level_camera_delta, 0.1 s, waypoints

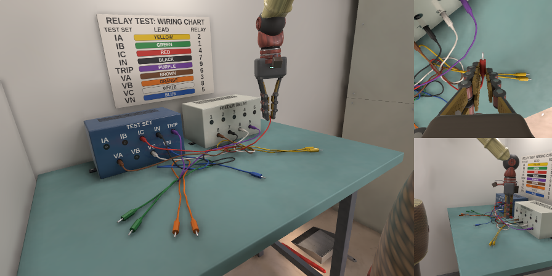R 198 186 758, 0 100 -1, 100 0 3, 10. Base. Camera 309, -2 32 95, 100 7 0

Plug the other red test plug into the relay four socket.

R485501535500459500490 B500500500
